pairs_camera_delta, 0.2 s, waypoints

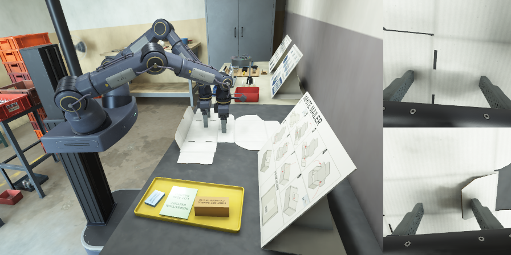R 158 -9 1080, 10 86 51, -17 52 -84, 80. L 84 -40 1211, 10 88 45, -17 47 -87, 110. Base. Camera 541, -9 -88 -46

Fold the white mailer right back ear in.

R: position x=+1 y=+3 z=+5 rotation rx=-0.4 ry=+0.1 rz=-0.2 grip=-1 | L: position x=-1 y=+8 z=+5 rotation rx=-0.1 ry=+0.0 rz=+0.2 grip=+1 | base forward=+0 left=+0 turn_left=+0.0
